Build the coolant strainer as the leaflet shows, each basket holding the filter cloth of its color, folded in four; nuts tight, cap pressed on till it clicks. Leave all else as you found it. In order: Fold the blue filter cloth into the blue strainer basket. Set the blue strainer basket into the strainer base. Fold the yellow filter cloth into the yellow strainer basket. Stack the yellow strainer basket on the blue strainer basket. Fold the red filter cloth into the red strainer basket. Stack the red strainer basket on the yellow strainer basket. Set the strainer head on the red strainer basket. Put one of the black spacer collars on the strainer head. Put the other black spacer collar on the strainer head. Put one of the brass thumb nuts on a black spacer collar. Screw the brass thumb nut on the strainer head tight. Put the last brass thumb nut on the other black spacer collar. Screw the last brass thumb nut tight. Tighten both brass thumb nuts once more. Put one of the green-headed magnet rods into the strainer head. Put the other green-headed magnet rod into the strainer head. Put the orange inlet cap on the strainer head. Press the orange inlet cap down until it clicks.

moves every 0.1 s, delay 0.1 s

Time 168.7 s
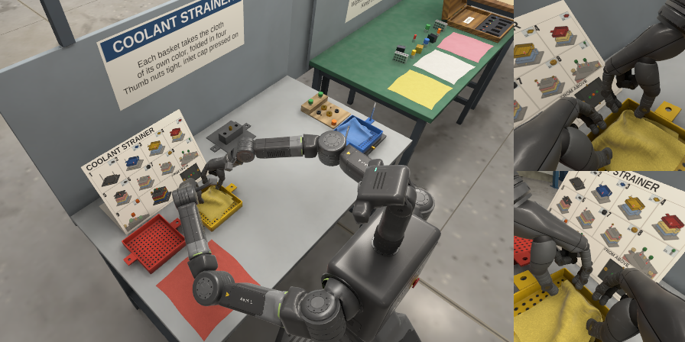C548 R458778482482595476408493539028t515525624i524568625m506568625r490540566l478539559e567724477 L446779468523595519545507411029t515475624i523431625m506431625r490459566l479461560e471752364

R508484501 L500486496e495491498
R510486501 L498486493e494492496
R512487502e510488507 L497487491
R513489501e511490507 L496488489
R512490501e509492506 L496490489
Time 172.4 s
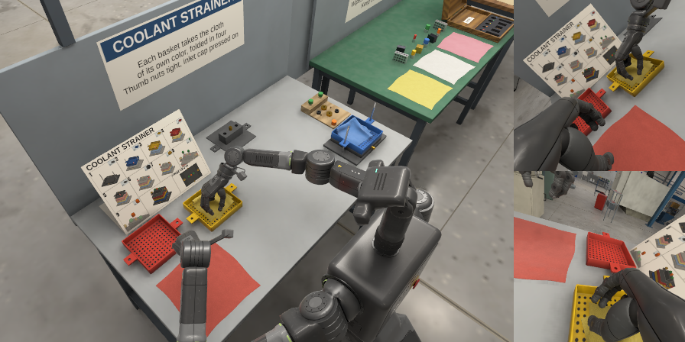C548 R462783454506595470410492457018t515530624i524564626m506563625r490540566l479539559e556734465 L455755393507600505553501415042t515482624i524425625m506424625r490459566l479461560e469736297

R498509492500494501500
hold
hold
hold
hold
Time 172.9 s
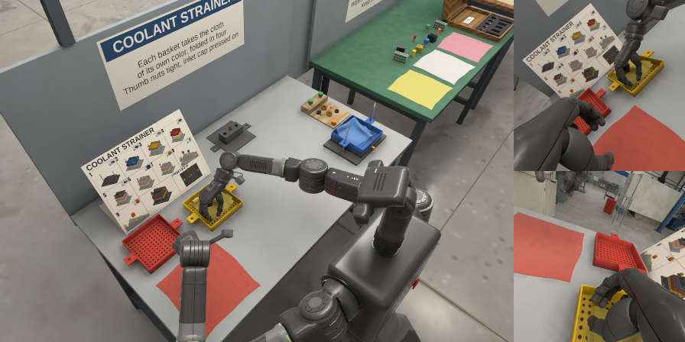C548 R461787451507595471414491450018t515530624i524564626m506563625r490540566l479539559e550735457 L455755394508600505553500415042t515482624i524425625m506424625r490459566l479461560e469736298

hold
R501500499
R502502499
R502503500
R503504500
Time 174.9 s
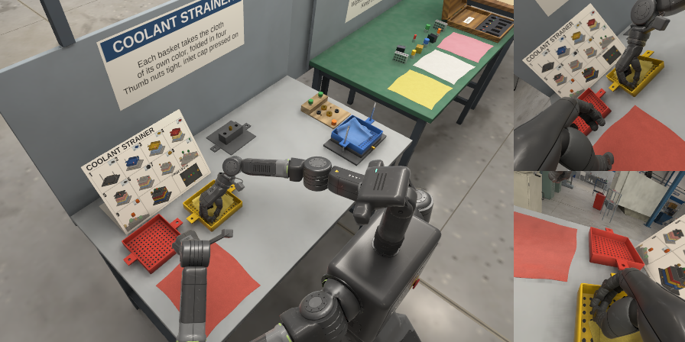C548 R460791450504595470409491460000t516545620i523555624m506554621r490540560l479540554e554739462 L455755394508600505553500415042t515482624i524425625m506424625r490459566l479461560e469736298

R501502499500504500500t499495504
R501502499500503500500t500500502i500496501m501502504
Rt500502501i500495500m501500503
Rt500504500i500494499m500499502
Rt499505500i500493498m500498502
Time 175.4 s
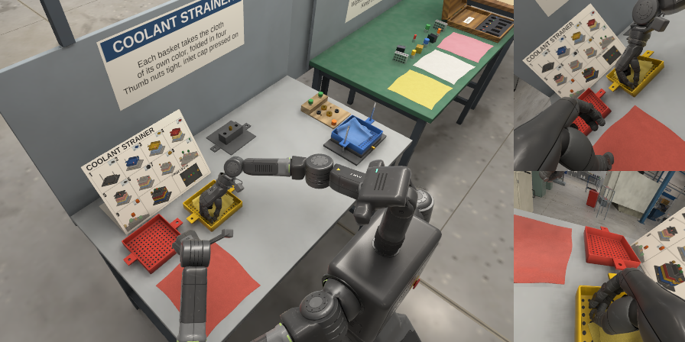C548 R460790450503595470407491465000t516540624i524553626m506551623r490540566l479539559e556738464 L455755394508600505553500415042t515482624i524425625m506424625r490459566l479461560e469736298

Rt499505500m500498502
Rt500506500m500498502
Rm500497501
R503503500t500509497i498497500m500499500r500500499
R503500500t501517494i497493498m500495498r500500497l500501498
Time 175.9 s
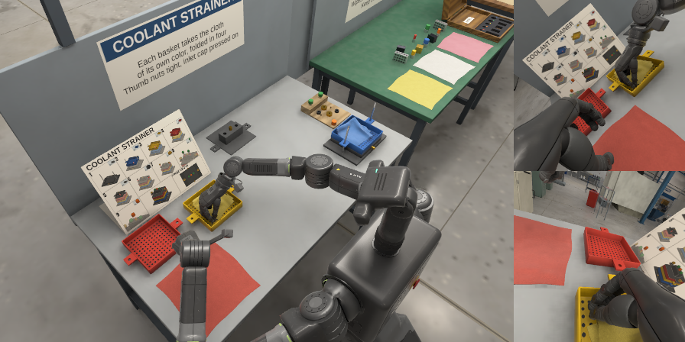C548 R459790450502595470407491465000t515541626i525550625m506548625r490540566l479539559e556738464 L455755393508600505553500415042t515482624i524425625m506424625r490459566l479461560e469736298

R503496500r500500498l500500498
R503493500t500507497i499499499m500501499l500500499
R503489500t500502498i499500499m500502500r500500502l500500501
R504485501t499493499i500507500m500509500l500500502
R504483501t499497500i500503500m500504501
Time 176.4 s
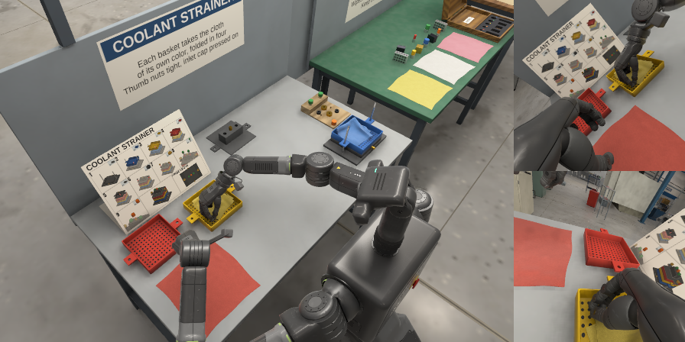C548 R460787450503595470407492465000t516542625i524551625m507550624r490540565l479539558e556737465 L455755394508600505553500415042t515482624i524425625m506424625r490459566l479461560e469736298

R505483501t499492500i501508500m500509501
R505485500501501500500t500490500i500510500m499509500
R506488501502506501500
R507491500503510502500e517488520
R508491501503513503500
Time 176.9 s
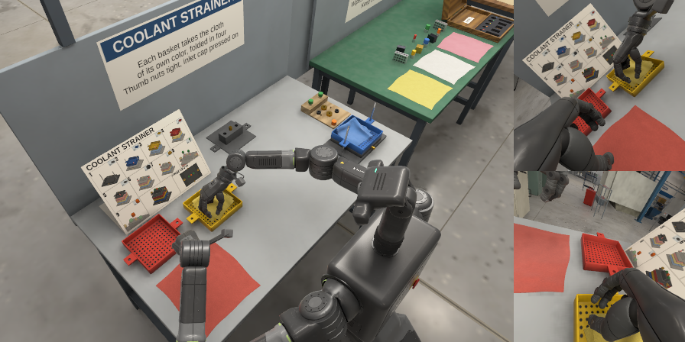C548 R462781450501596472405492469017t515531624i524563625m506563625r490540566l479539559e560733470 L455755394508600505553500415042t515482624i524425625m506424625r490459566l479461560e469736298

R508491500503514503500
R508491500503515503500
R508492500504515503500
R508492500504516503500
R509492499503516503500e507466504
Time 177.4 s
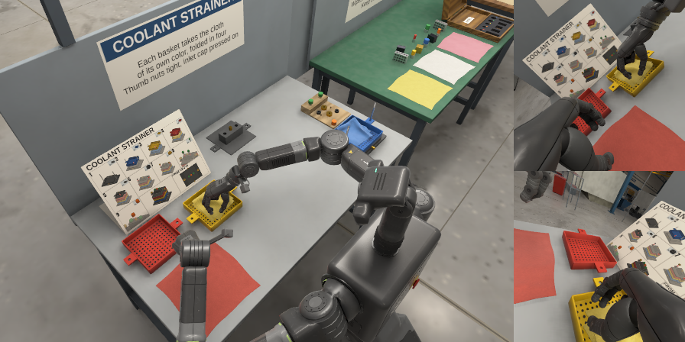C548 R464777451490597479401488493019t515530624i524564625m506564625r490540566l479539559e569724479 L455755394508600505553500415042t515482624i524425625m506424625r490459566l479461560e469736298

R509493499503516503500
R510494499503517502500
R509495499503516502500
R509495499504516503500
R508495499504515503500
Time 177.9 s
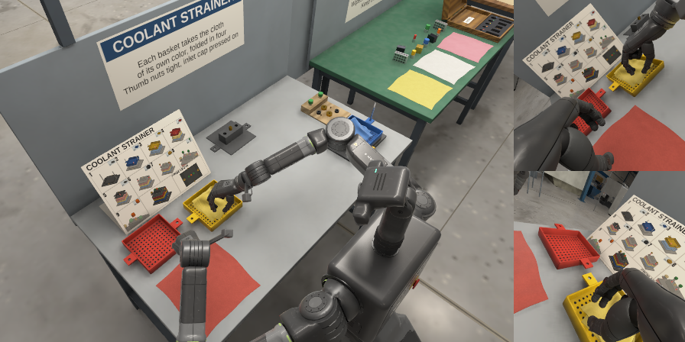C548 R468775451481598489403484518019t515529624i524564625m506564625r490540566l479539559e572710480 L455755393508600505553500415042t515482624i524425625m506424625r490459566l479461560e469736298

R508496499503514503500
R507497499503513503500
R507497499503513503500e496499497
R507497498503512502500
R507498498503511502500
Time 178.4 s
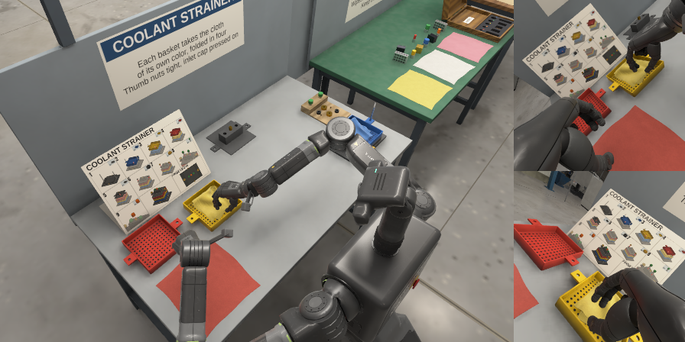C548 R471773451475597500411477539019t515529624i524564625m506564625r490540566l479539559e572710480 L455755394508600505553500415042t515482624i524425625m506424625r490459566l479461560e469736298

R507499498502510501500
R506500499502508501500
R504499500501505501500
R502499500
hold
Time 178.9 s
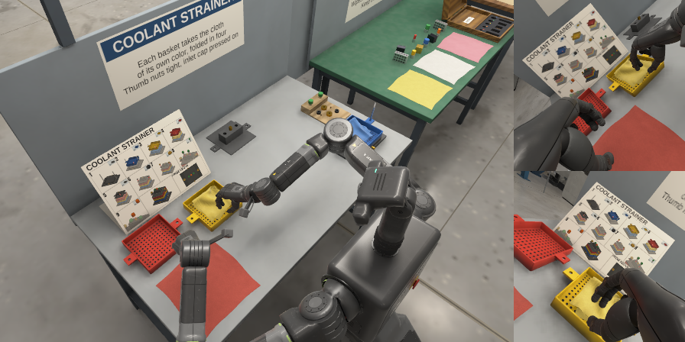C548 R473773450473596506417474550019t515529624i524564625m506564625r490540566l479539559e570710478 L455755394508600505553500415042t515482624i524425625m506424625r490459566l479461560e468737298

hold
Rt500499500i500501500
Rt500492501i500510502m500505501r500499503l500500501
Rt499479502i499524503m500518503r500498518l501496509
Rt500466500i498535500m499530502r497520547l500505534
Rt500466497i497529497m498532500r496552553l496535547
Ri498519496m498526498r497567535l490564534
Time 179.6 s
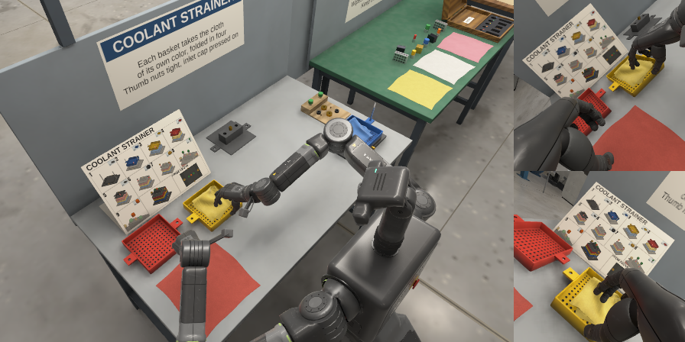C548 R473773450473596506417474550058t514511626i523587628m506580628r490538587l480535571e570710478 L455755394508600505553500415042t515482624i524425625m506424625r490459566l479461560e468737298

Rm499515498l493557512
Rr501520498l498532495
Rr501507499l501512494
Rt500509502i500493501m500497500r500498500l501497501
R501500500t500515502i500487501m500491500r500492500l499492504
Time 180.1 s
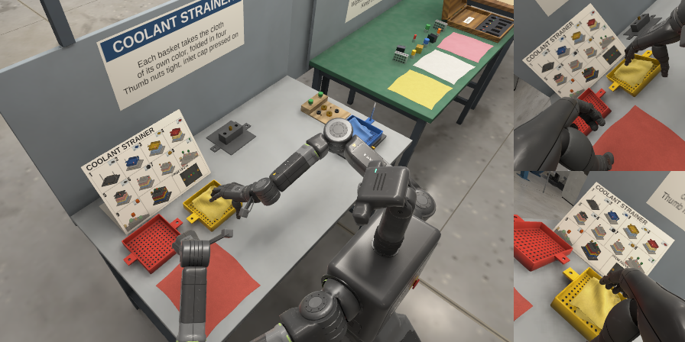C548 R473773450473596506417474550096t515488623i521606624m504606626r488604622l473599605e570710478 L455755394508600505553500415042t515482624i524425625m506424625r490459566l479461560e469737298

R501501501t500517502i500485501m500489500r500489500l499488504
R501502501t500513500i500488500m500489500r500489500l499488502
R501501501501500501500t500510500i500488500m500489500r500489500l500489500
R501501501t500511500i500488500m500488500r500489500l500489500
R501501500t500512500i500488500m500488500r500489500l500489500
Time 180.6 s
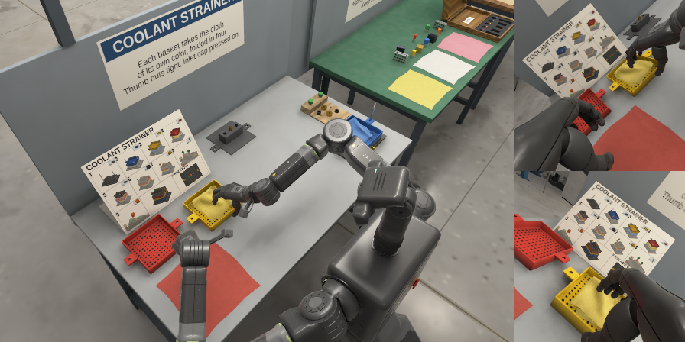C548 R473774451473596506418473550067t515508625i521587625m504592626r488591622l472582609e569711478 L455755394508600505553500415042t515482624i524425625m506424625r490459566l479461560e469737298

R501501500500499501500t500510500i500488500m500488500r500488500l500488500
R501501500t500509500i500488500m500488500r500488500l500490500
R502502501t500509500i500488500m500487500r500488500l500495500
R501502501t500510500i500494500m500487500r500488500l500498500
R501501501t500504500i500496500m500494500r500494500
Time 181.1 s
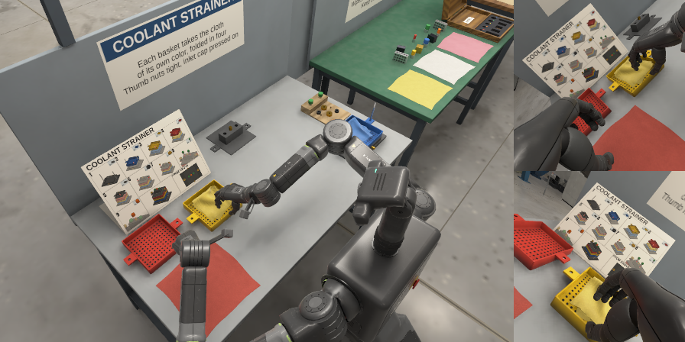C548 R473775451472596507417472549033t515523625i521568626m504573626r488572622l472567609e570712479 L455755394508600505553500415042t515482624i524425625m506424625r490459566l479461560e469737298

R501501500501500501500t500505500i500498500m500495500r500495500
R501501500t501505498i500496499m500498499
R501501500t501514496i499492498m500496498
R501501501500500501500t500501500i499500500m500499500
R501501501
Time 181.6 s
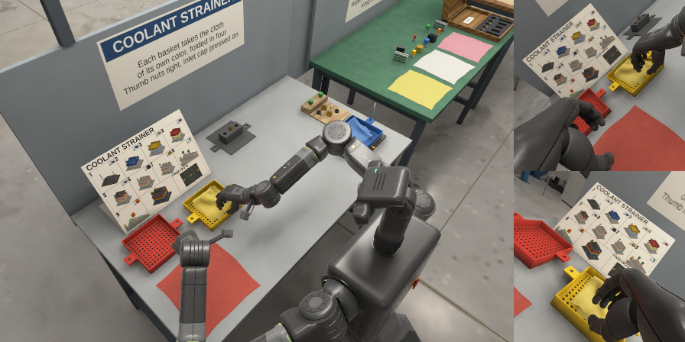C548 R472776451471595507418471549014t516533623i521561625m504564625r488564622l472566609e569713479 L455755394508600505553500415042t515482624i524425625m506424625r490459566l479461560e469737298

R501501501i500504501
R501501501
R501501501501499501500
R501501501
R501501500
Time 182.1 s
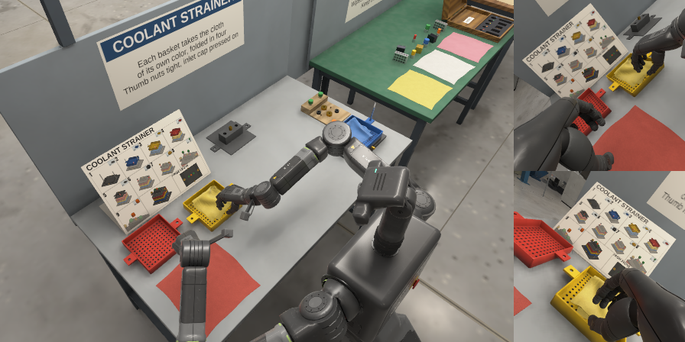C548 R472777452470595508418470548017t515531625i521563625m504564626r488564622l472566609e570714479 L455755394508600505553500415042t515482624i524425625m506424625r490459566l479461560e469737298

R501502500
R501501500500500501500
R501501501
R501502501e499499499
R501503500
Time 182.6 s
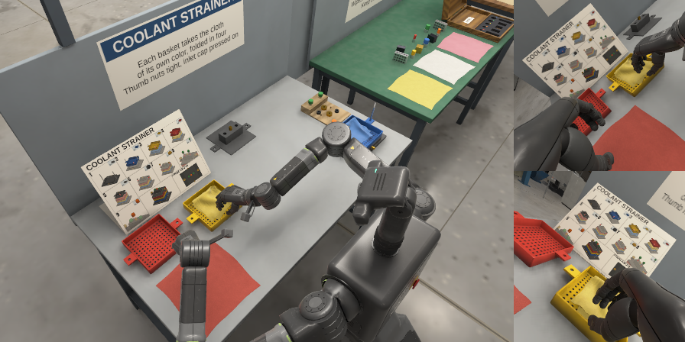C548 R472779452469595508418469548017t515531625i521563625m504564626r488564622l472566609e570715479 L455755394508600505553500415042t515482624i524425625m506424625r490459566l479461560e469737298

R501503500
R502504500
R502505501
R501505501
R501505500
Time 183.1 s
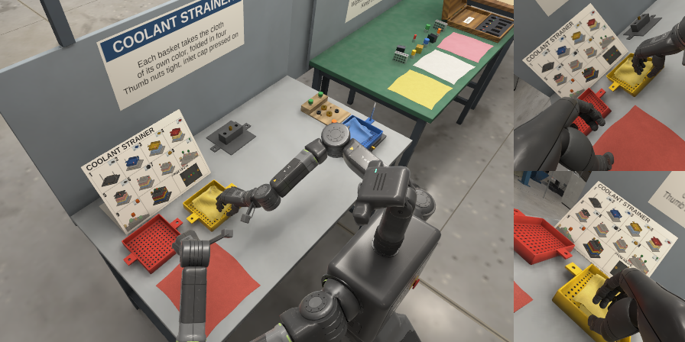C548 R472781452469595508418469548017t515531625i521563625m504564626r488564622l472566609e569716479 L455755394508600505553500415042t515482624i524425625m506424625r490459566l479461560e469736298

R501505499
R502504500
R502503500
hold
R501500500
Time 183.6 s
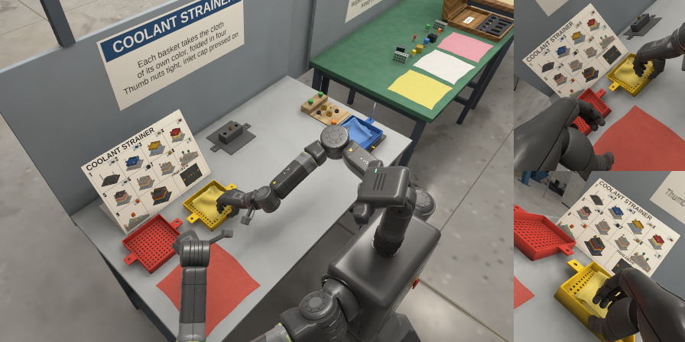C548 R472784452469595508418469548017t515531625i521563625m504564626r488564622l472566609e569718479 L455755394508600505553500415042t515482624i524425625m506424625r490459566l479461560e469736298

hold
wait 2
R502500500
R502502500
R502505500
R501505500
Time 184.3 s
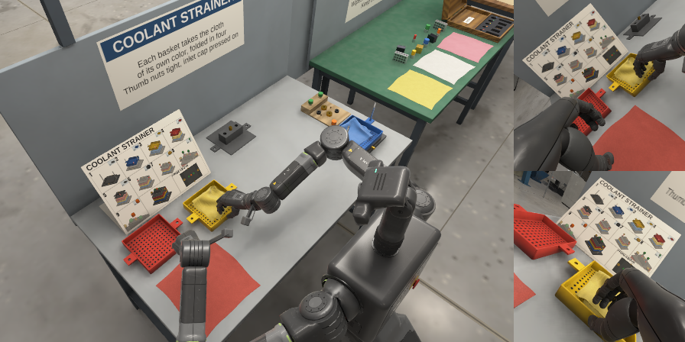C548 R472785452469595508418469548017t515531625i521563625m504564626r488564622l472566609e569719479 L455755394508600505553500415042t515482624i524425625m506424625r490459566l479461560e469736298

R501506500
R502506500
R502506500
R502505500
R501505500
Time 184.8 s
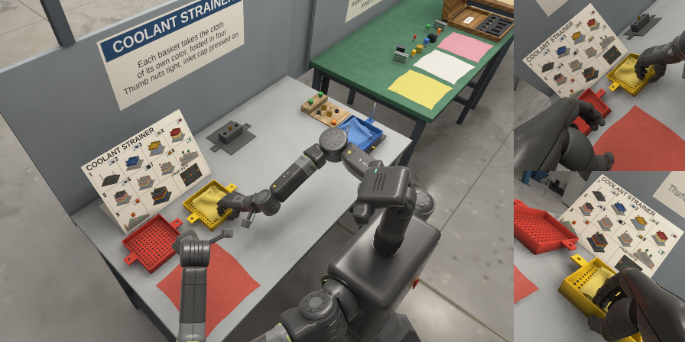C548 R472788452469595508418469548017t515531625i521563625m504564626r488564622l472566609e569721479 L455755394508600505553500415042t515482624i524425625m506424625r490459566l479461560e469736298

R502504500e499500499
hold
hold
R501500500
Rt500504500i500497500m500497500r500497500l501497500
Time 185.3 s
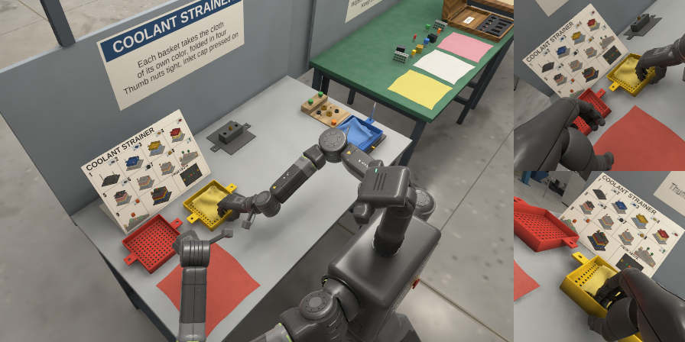C548 R472790452469595508418469548017t515531625i521563625m504564626r488564622l472566609e568722478 L455755394508600505553500415042t515482624i524425625m506424625r490459566l479461560e469736298

Rt500506500i500495500m500494500r500494500l501494500
hold
Rt500505500i500495500m500494500r500494500l500495500
Rt500499500i500495500m500494500r500494500l500495500
Rt500499500i500495500m500494500r500494500l500495500
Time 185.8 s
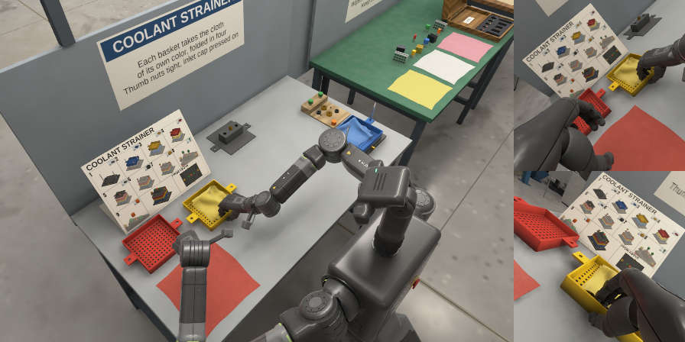C548 R472790452469595508418469548006t515536625i521557626m504557626r488557622l473560609e568722478 L455755394508600505553500415042t515482624i524425625m506424625r490459566l479461560e469736298

Rt500501500i500497500m500497500r500494499l500494500
Rt502523491i500489495m500496497l500495500
Rt505538480i499482490m500492494
Rt506540477i499479488m501492494r500499500
Rt505540475i497474486m501490494
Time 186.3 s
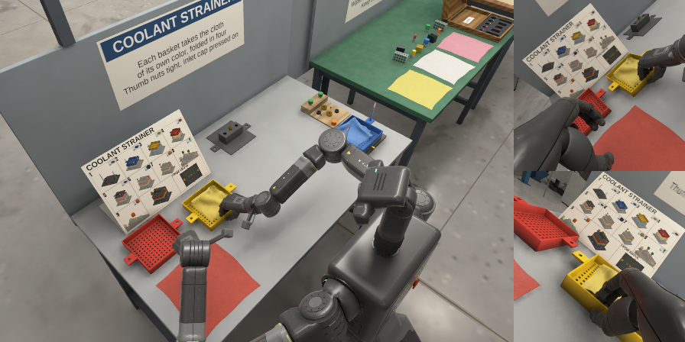C548 R472790452469595508418469548000t516541623i522556625m504552624r487550621l472552609e568722478 L455755394508600505553500415042t515482624i524425625m506424625r490459566l479461560e469736298

Rt506542472i497471484m501487493r501493497
Rt506542471i498470483
Rt506543470i497469482m500485492r502492496l500499500
R502496500t506544468m498485491
R502494500
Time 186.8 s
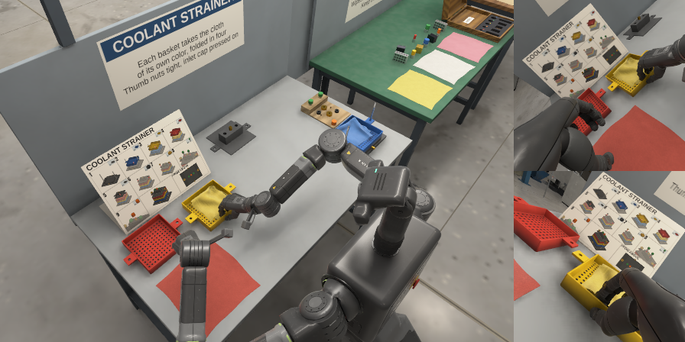C548 R472790452469595508418469548000t517542623i522556625m506552624r488549621l472552609e568722478 L455755394508600505553500415042t515482624i524425625m506424625r490459566l479461560e469736298

R502491500t506545468i497468481r501494497
R502490500
R502489500
R502488499
R502486499
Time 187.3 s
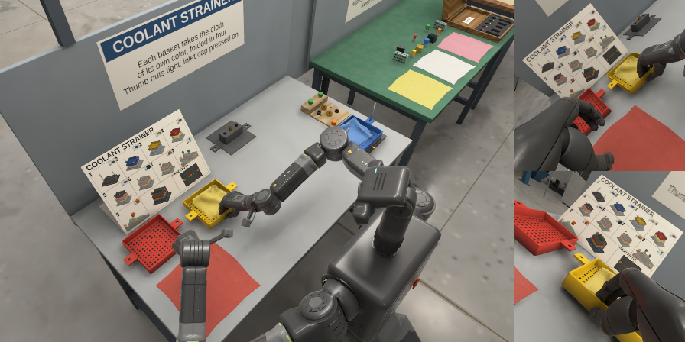C548 R473787452469595508418470548000t517543623i521556625m503552624r488548621l472551609e569720479 L455755394508600505553500415042t515482624i524425625m506424625r490459566l479461560e469736298

R503486499t505544469i498467480m502486492
R504486500
R505486500501500501500e503488501
R505486500
R506488500
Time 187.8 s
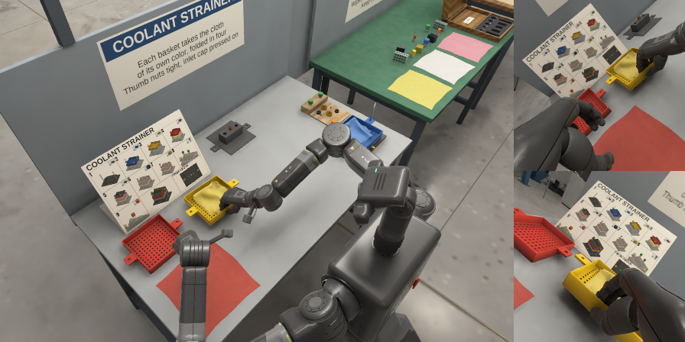C548 R473781452469595508418469548000t517543623i521556625m503551624r488548621l472551609e570716480 L455755394508600505553500415042t515482624i524425625m506424625r490459566l479461560e469736298

R506489501
R506489501t504543469i498466480
R506490501
R505490501
R504493501
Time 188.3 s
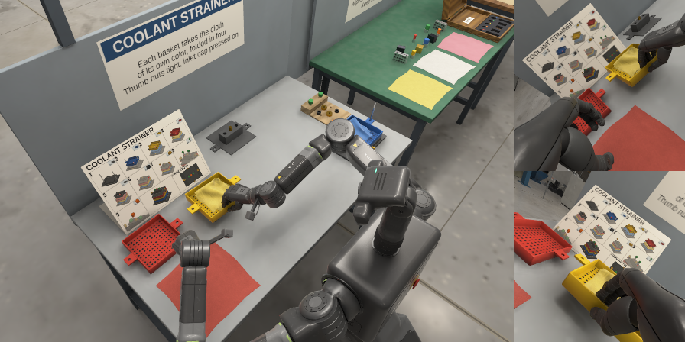C548 R476776452469595508418469548000t517543623i521556626m503551624r488548621l472551609e572713481 L455755394508600505553500415042t515482624i524425625m506424625r490459566l479461560e469736298

hold
R502498500
hold
Rt503543470
R503497501
R509494503
R516490505501500501500
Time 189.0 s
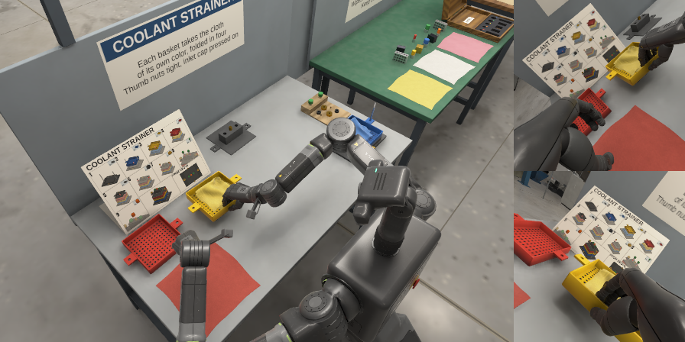C548 R477775452469595508418469548000t517543623i521556626m503552624r488548621l472551609e573712481 L455755394508600505553500415042t515482624i524425625m506424625r490459566l479461560e469736298

R520487506501499501500
R521487506501499502500e517490508
R521487506
R522488506501499501500t503543471m502486491r501494496
R522487507502499501500
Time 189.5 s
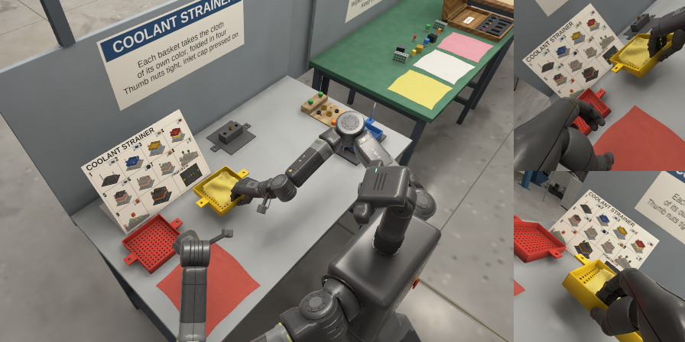C548 R485770455467594509418467547000t517543623i521556626m503552624r488548621l472551609e581708485 L455755394508600505553500415042t515482624i524425625m506424625r490459566l479461560e469736298

R522487508
R523487508
R523487508501500501500
R524488508501499502500e526492507
R524488509
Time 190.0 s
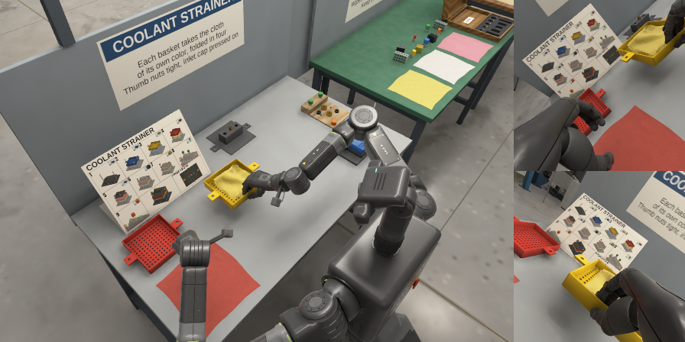C548 R496765458467594510418466546000t517542623i521556626m503551624r489548620l472551609e593705489 L455755394508600505553500415042t515482624i524425625m506424625r490459566l479461560e469736298

R525488510501499501500t502543471r500495497
R526489510501500501500
R527489510501499501500
R528488511501499501500
R529487512e537495502
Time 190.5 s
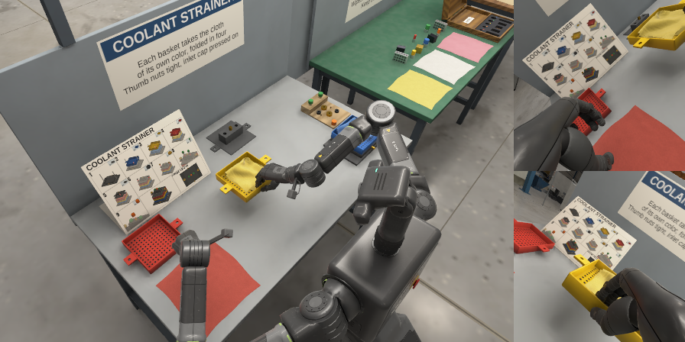C548 R506760463465593510418464544000t516542623i521556626m503551624r488548620l472551609e607703492 L455755394508600505553500415042t515482624i524425625m506424625r490459566l479461560e469736298

R530488513501500501500e538495500
R531488513
R531488513t501542471i498466479m502485491
R532487514501499501500
R532487515
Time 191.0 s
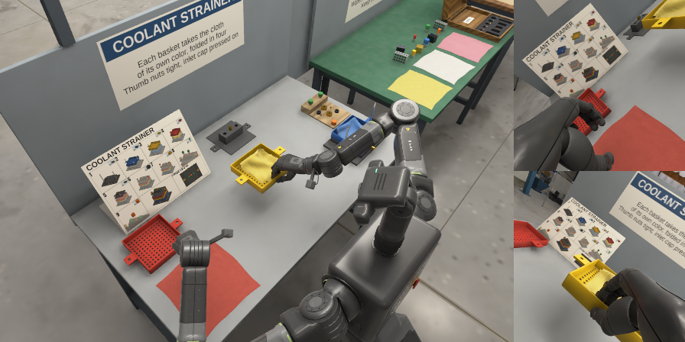C548 R522754469464593511418463543000t516542623i521556625m503551624r488548620l472551609e627702493 L455755394508600505553500415042t515482624i524425625m506424625r490459566l479461560e469736298

R533488515
R533488515
R534489516501499500500
R534489517
R534490517501499501500
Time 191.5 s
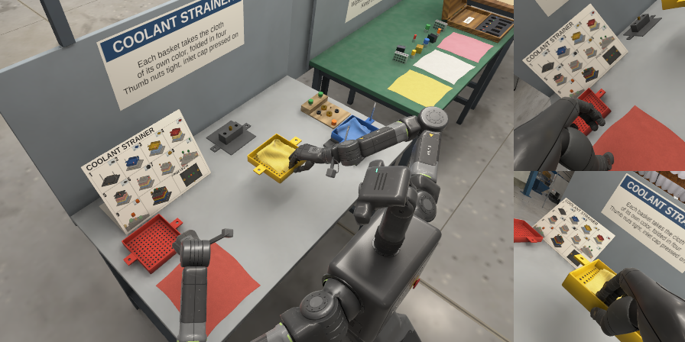C548 R538749477463592511418462542000t516542623i521556625m504552624r488548620l472551609e650708488 L456755394508600505553500415042t515482624i524425625m506424625r490459566l479461560e469736298

R534490517
R534491518t501542472i498465479r501494497
R534492519
R533493520501499501500
R533495520
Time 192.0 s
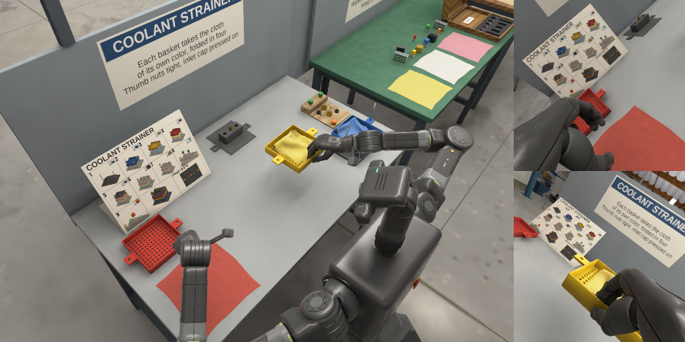C548 R555745485462592511418461541000t516542623i521556625m504552624r487548620l472551609e671721477 L456754394508600505553500415042t515482624i524425625m506424625r490459566l479461560e469736298

R532496520e521530476
R532497520e516528478
R531497520e514524479
R532497521e512522480
R532497521e509520482
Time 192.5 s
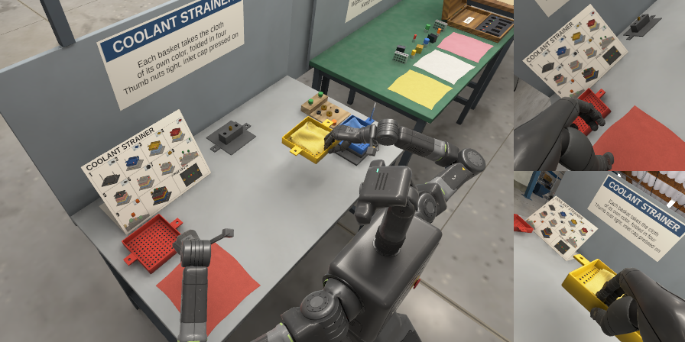C548 R571743495461592511418460540000t516542623i521556626m504551624r487548620l472551609e681735465 L456754394508600505553500415042t515482624i524425625m506424625r490459566l479461560e469736298

R531497520e507518484
R530497520e506514486
R529498520e503513489
R529498521
R528498520
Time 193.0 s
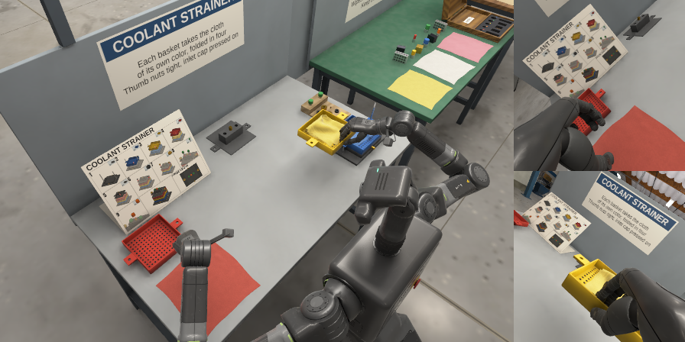C548 R586742505461592511417460540000t516542623i521556626m504551624r487548620l472551609e685743457 L456754394508600505553500415042t515482624i524425625m506424625r490459566l479461560e469736298

R527498520
R526498520
R525498520e500504498
R524498519e499503500
R522498519e498504501
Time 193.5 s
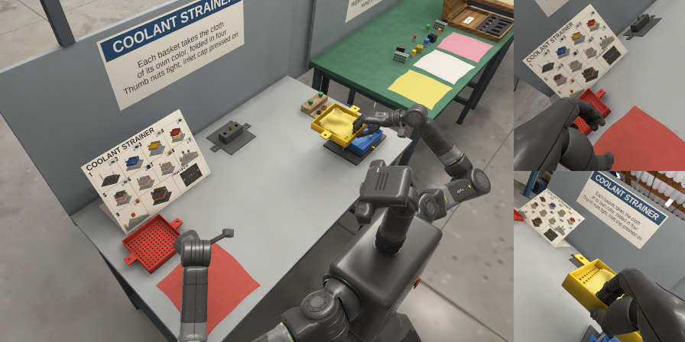C548 R600742515462592511417460540000t516542623i521556626m504551624r487548620l472551609e686746455 L456754394508600505553500415042t515482624i524425625m506424625r490459566l479461560e469736298

R521498519
R520499519
R520499518
R519499518i498465478r502493497
R518499517
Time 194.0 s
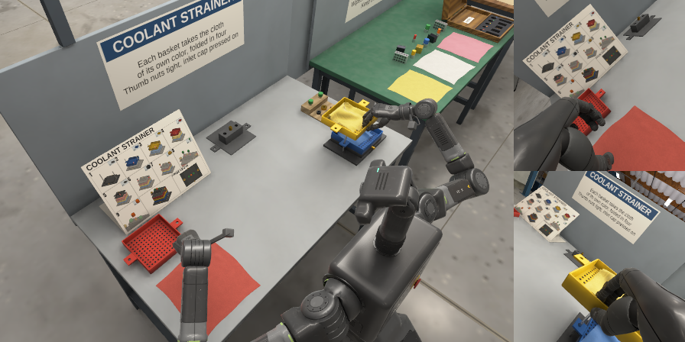C548 R611742525462592511417460540000t516542623i521556625m504551624r487548620l472551609e685746456 L456754394508600505553500415042t515482624i524425625m506424625r490459566l479461560e469736298

R517500517
R517500517e497498506
R516500517e496498507
R516500516
R516500516
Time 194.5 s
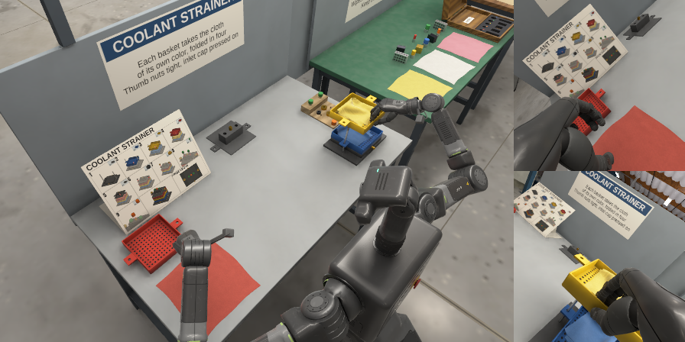C548 R620743533461592511417460540000t516542623i521556625m504551624r488547621l472551609e684744458 L456754394508600505553500415042t515482624i524425625m506424625r490459566l479461560e469736298

R515500515
R514500515
R514501515
R509503510
R503504504
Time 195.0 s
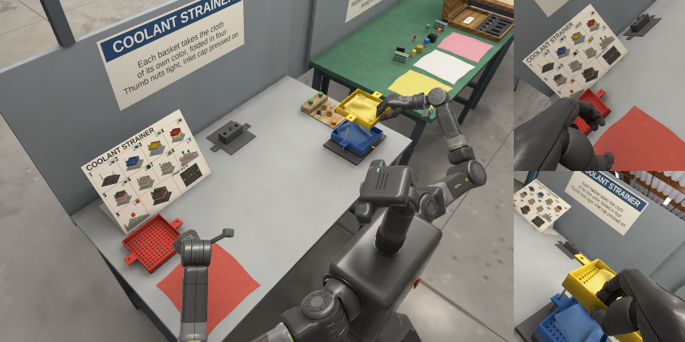C548 R628744541461592511417460540000t516542623i521556625m504551624r488547621l472551609e683741461 L456754394508600505553500415042t515482624i524425625m506424625r490459566l479461560e469736298

R500506500
R500508500
R500509500
R499509500
R499509500
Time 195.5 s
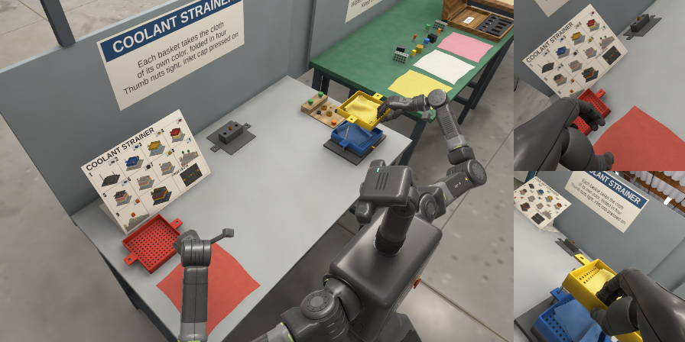C548 R630748543462592511417461540000t516542623i521556625m504551624r488547621l472551609e683741461 L456754394508600505553500415042t515482624i524425625m506424625r490459566l479461560e469736298

R499509500e499508498
R500508500e499506499
R500505500
R499502499
R499500499
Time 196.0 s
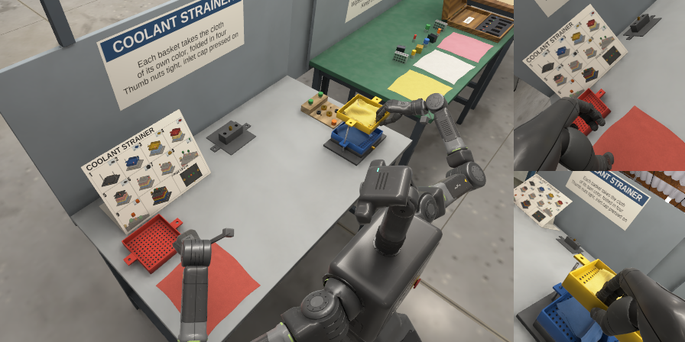C548 R630753543462592511417461540000t516542623i521556625m504551624r488547621l472551609e683743460 L456754394507600505553500415042t515482624i524425625m506424625r490459566l479461560e469736298

hold
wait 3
R497498499
hold
hold
hold
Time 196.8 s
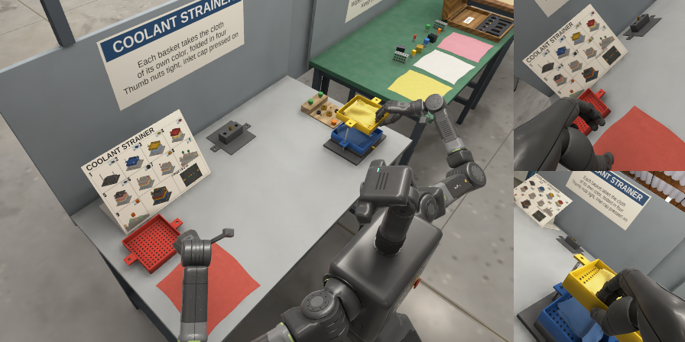C548 R629753543462592511417461540000t516542623i521556625m504551624r488547621l472551609e683744460 L456754394508600505553500415042t515482624i524425625m506424625r490459566l479461560e469736298

R498499499
hold
R498500499
R498501500
R498502500500501500500
hold
